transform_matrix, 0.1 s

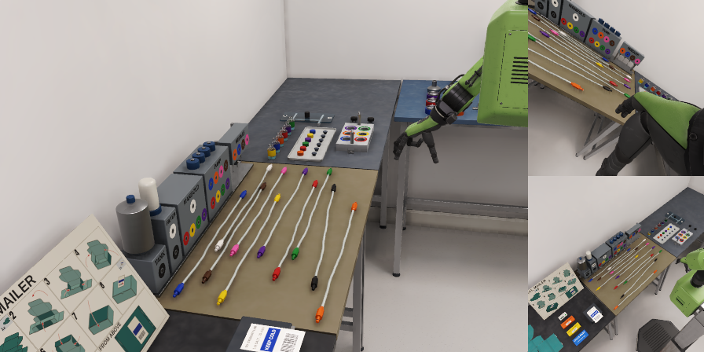R 321 -382 983, 0 0 -100, 100 0 0, 96, tips 15 -12 123, 24 105 124, 6 106 125, -10 40 71. Base. Camera 51 1262 1720, 39 -81 -43, -91 -41 -6
matrix: 0.000 1.000 0.000 0.321 1.000 0.000 0.000 -0.382 0.000 0.000 -1.000 0.983; gripper: 0.096; thumb: 0.015 -0.012 0.123; index: 0.024 0.105 0.124; middle: 0.006 0.106 0.125; ring: -0.010 0.040 0.071
base: 0.000 0.000 0.000

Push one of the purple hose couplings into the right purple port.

index: 0.023 0.106 0.124; ring: -0.010 0.040 0.066
